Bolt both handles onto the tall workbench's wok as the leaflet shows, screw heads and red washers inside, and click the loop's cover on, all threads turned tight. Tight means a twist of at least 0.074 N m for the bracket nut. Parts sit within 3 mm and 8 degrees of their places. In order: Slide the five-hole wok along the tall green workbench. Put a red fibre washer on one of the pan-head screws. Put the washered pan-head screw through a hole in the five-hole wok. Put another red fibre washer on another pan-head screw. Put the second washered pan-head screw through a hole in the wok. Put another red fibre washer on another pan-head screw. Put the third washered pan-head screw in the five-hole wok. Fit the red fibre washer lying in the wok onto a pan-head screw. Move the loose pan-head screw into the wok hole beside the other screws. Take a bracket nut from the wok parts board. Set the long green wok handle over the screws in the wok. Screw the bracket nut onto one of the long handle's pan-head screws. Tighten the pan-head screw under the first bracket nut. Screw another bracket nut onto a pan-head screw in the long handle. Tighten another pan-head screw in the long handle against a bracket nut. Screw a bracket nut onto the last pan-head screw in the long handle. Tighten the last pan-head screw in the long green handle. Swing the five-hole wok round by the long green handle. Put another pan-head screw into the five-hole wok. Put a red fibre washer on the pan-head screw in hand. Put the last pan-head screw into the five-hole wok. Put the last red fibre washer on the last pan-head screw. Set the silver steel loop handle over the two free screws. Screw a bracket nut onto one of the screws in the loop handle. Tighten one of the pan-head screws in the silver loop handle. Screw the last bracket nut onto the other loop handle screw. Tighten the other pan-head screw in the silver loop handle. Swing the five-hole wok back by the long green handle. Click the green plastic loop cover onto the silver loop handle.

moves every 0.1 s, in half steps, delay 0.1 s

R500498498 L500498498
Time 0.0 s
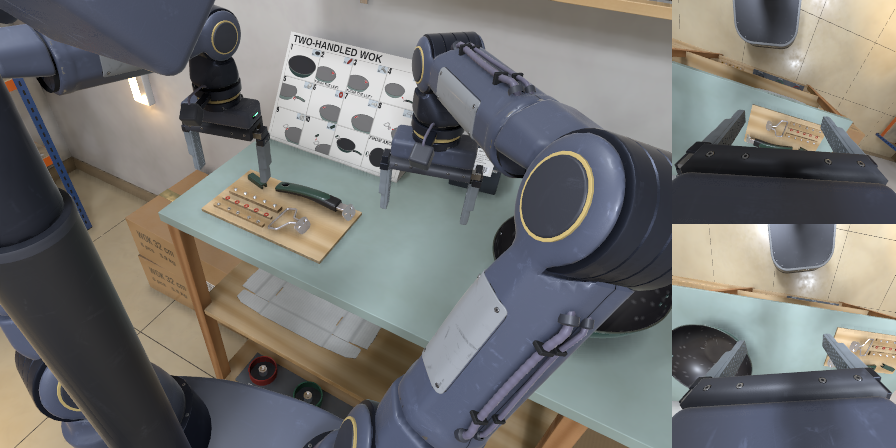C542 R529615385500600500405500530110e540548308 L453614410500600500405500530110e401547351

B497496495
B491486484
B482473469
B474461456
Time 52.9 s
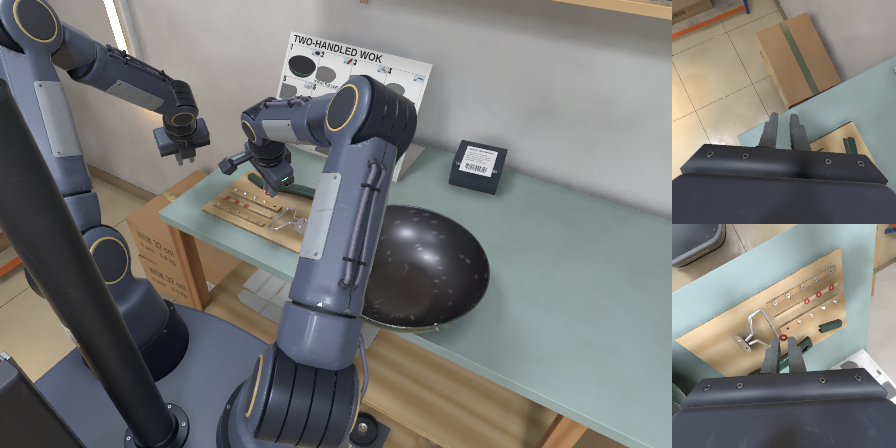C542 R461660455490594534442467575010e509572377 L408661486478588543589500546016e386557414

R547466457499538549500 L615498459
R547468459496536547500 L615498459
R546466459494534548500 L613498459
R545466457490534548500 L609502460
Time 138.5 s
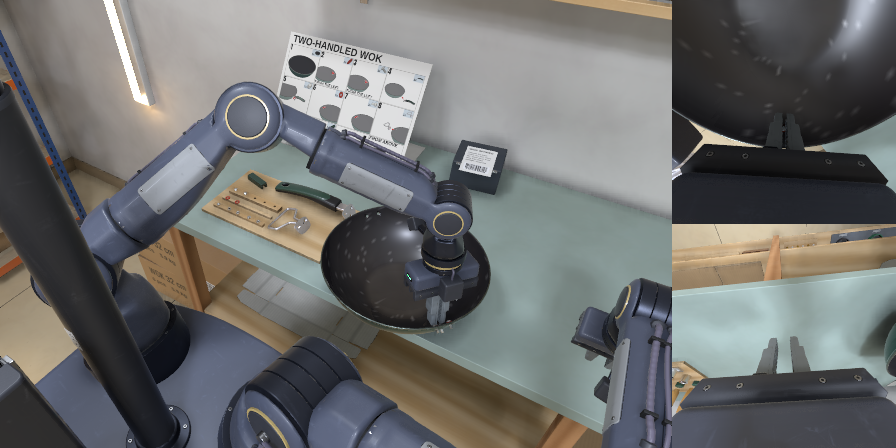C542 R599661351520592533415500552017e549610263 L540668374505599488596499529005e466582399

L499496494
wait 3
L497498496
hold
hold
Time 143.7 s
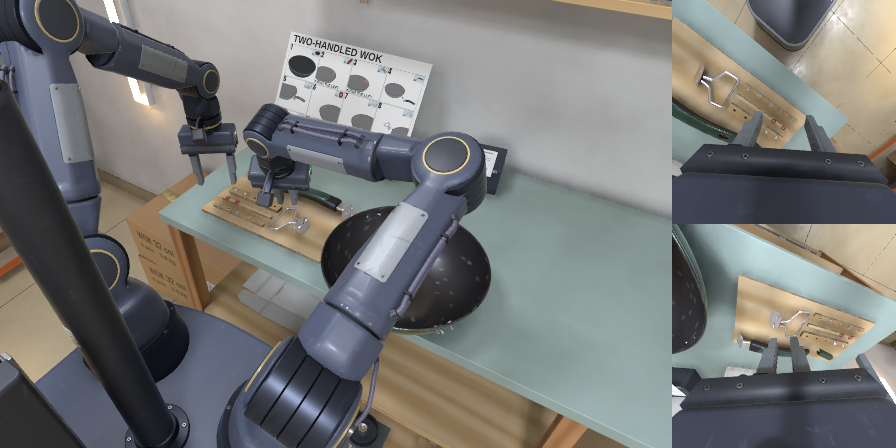C542 R468655442504593536400501509017e532593379 L429656459503600492400502492061e397552407

R422540553502490500500e431538555 L418510562505438505500
R446552538 L416510564505438505500
R473562521 L418510564505438505500
R493558505502498502500 L420510561505438503500
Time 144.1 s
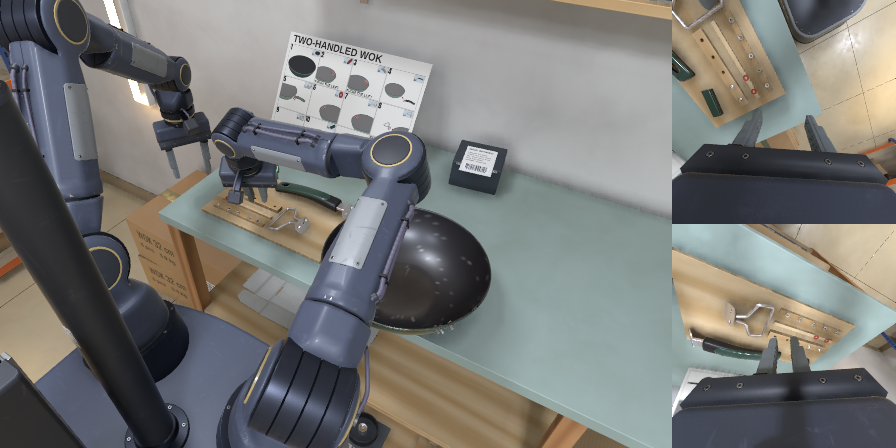C542 R452664453502593537400501503017e517600391 L411659473501600496414499450061e397554412

R500542500 L427508556505442503500
R502522498 L439506544505452503500
L459504530504468501500
L478500514502484500500
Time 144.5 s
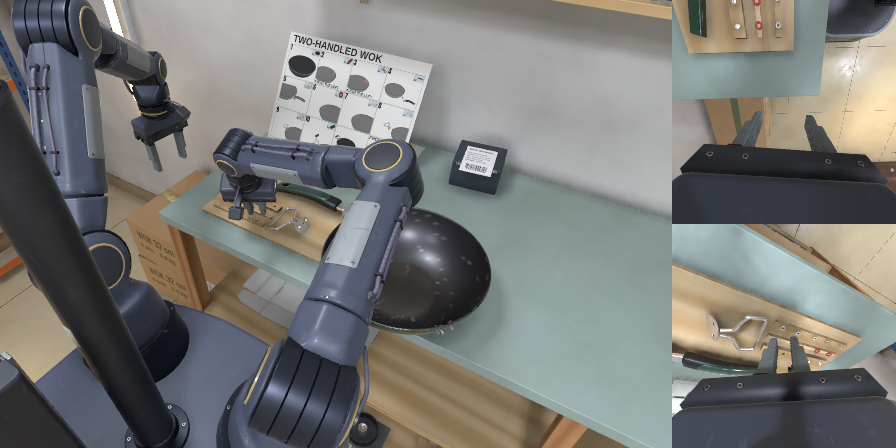C542 R451674454501593537400501503017e516604393 L396661484500600499441499419061e398559419

hold
hold
L502498498500500502500
L502498498
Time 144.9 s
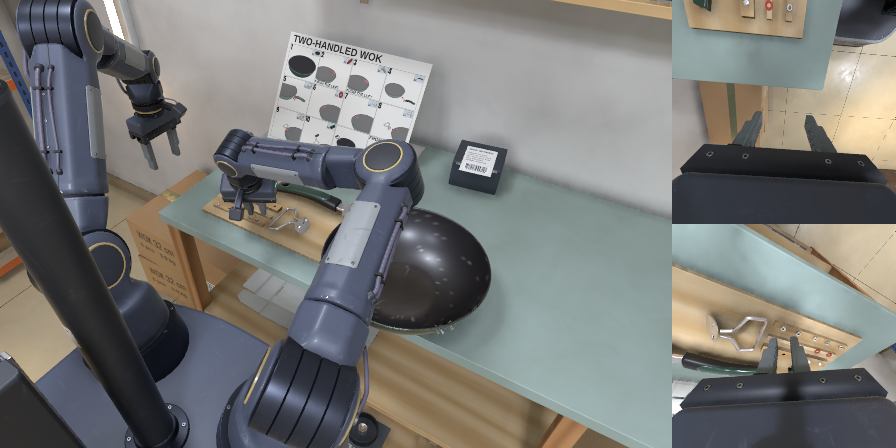C542 R451674454501593537400500502017e516604392 L393661487500600499447500415061e397560421

hold
hold
hold
L503498495
R503498495
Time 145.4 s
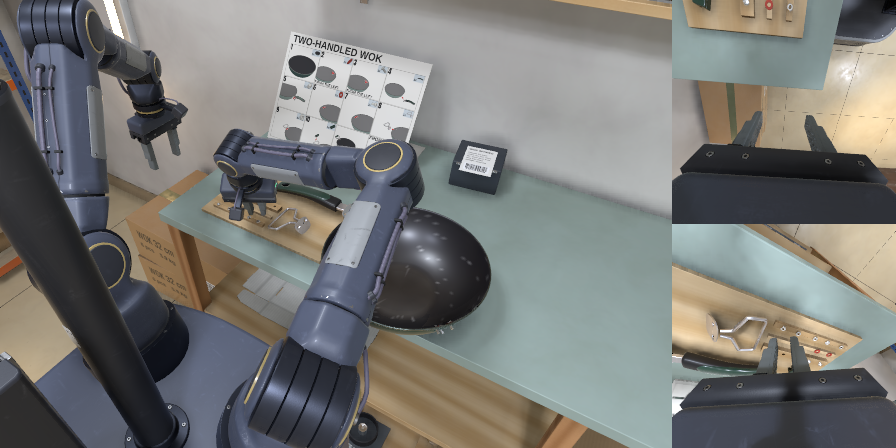C542 R451674454501593537400500502017e516604392 L393661487500600499448499415061e398560421

L503498495
hold
hold
hold
R500508500
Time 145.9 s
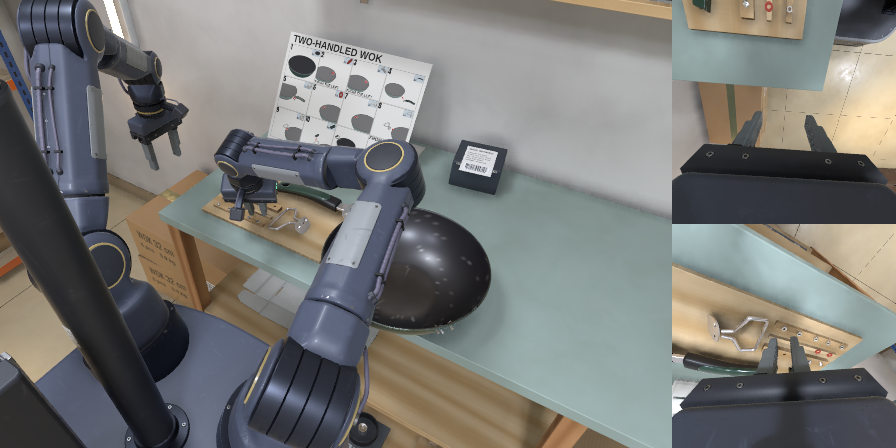C542 R451674454501593537400500502017e517604392 L394661486500600499448499415061e398560420

R498516500
R496516499e497520507
R497510494e501514504
R501508496
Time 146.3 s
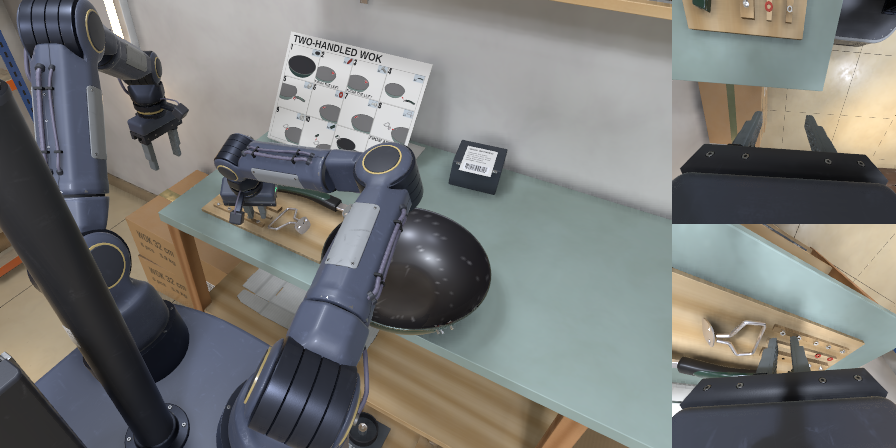C542 R451677454501593537400500502017e516606393 L393662486500600499448499415061e398560420

R503506495
R502506498
R500504498
R500504498
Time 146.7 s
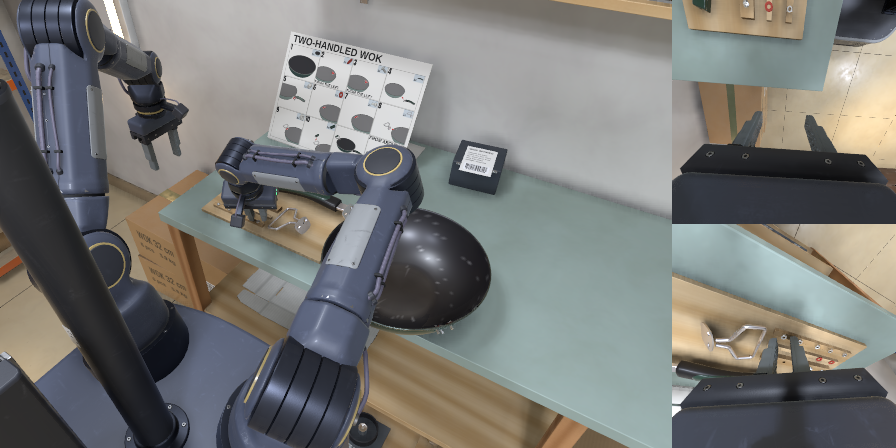C542 R451678454501593537400500502017e517607393 L394661486500600499448499415061e398560420

hold
R502502498
hold
hold
